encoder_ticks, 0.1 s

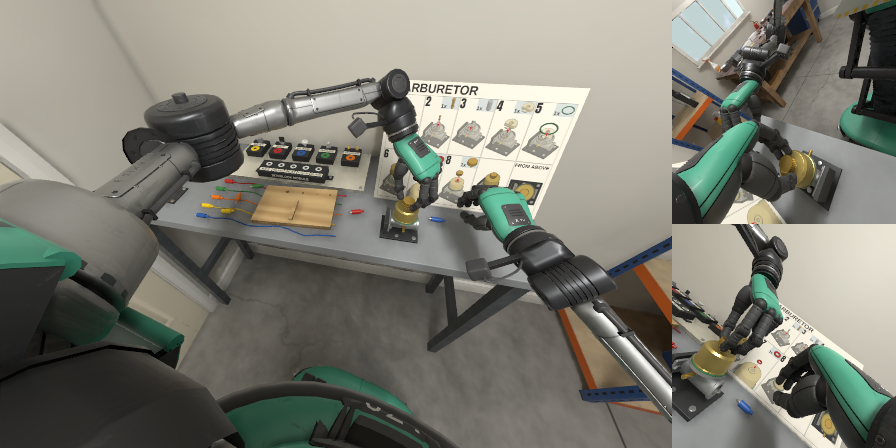R joints 16 44 -31 125 4 -33 40, 523 -97 105, 60 27 -75, 68 32 66, 8, tips 15 35 124, 21 58 125, 4 58 125, -12 59 122, -28 61 110. L joints 89 25 -87 68 121 -79 -77, 511 21 108, 0 -1 -100, 44 90 -1, 25, tips 15 -26 124, 24 -66 125, 6 -67 125, -10 -43 56, -22 -42 51. Torso joints 277. Base. Head 21 45. Camera 115 29 466, 59 26 -77, 36 -93 -3
2225,2554,1698,3466,2090,1676,2505,8,15,35,124,21,58,125,4,58,125,-12,59,122,-28,61,110,3066,2327,1064,2824,3427,1151,1174,25,15,-26,124,24,-66,125,6,-67,125,-10,-43,56,-22,-42,51,277,0,0,2048,2292,2563

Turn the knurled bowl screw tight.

2222,2554,1698,3464,2089,1679,2506,8,15,36,125,21,58,125,4,58,125,-12,59,122,-28,61,110,3096,2445,1008,3026,3333,1394,1544,28,15,-25,124,24,-68,125,6,-69,125,-10,-43,56,-22,-42,51,278,0,0,2048,2292,2563
